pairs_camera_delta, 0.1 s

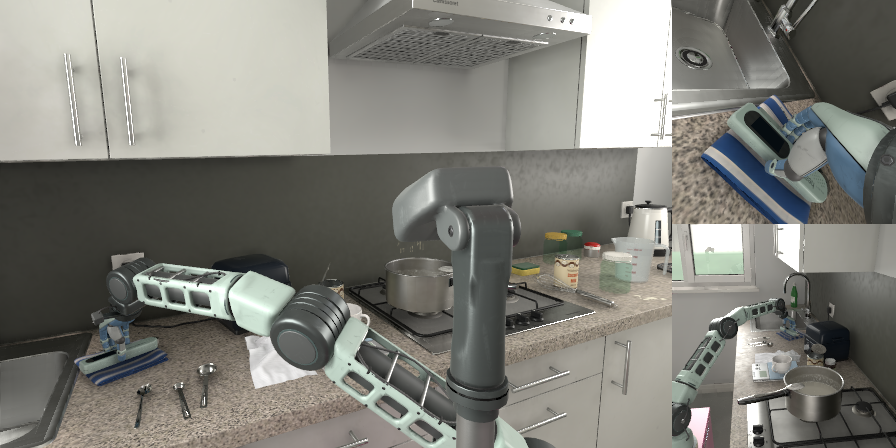R -510 300 939, 5 98 18, -82 -6 57, 31, tips 13 16 104, 18 60 105, 3 59 105, -10 58 102, -23 54 92. Camera 468, -3 -99 -16

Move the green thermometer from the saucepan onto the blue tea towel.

position x=+0 y=+6 z=+1 grip=-15 thumb thumb_x=+1 thumb_y=+30 thumb_z=-10 index index_x=+0 index_y=-14 index_z=-4 middle middle_x=+1 middle_y=-10 middle_z=-3 ring ring_x=+0 ring_y=-4 ring_z=-1 little little_x=+0 little_y=+0 little_z=+0
